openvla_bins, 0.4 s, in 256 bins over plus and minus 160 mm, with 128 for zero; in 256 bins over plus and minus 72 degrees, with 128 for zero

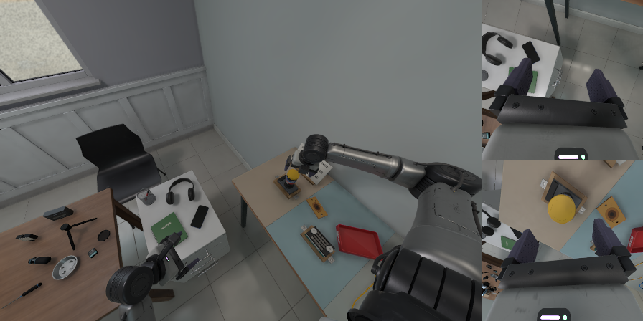R 251 38 702, -1 46 89, 96 26 -13, 94. L -189 301 540, 42 4 90, 65 68 -33, 94. Base. Camera 770, 0 -64 -77

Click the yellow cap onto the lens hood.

128 137 94 164 128 128 255 128 128 128 128 128 128 255 128 128 128
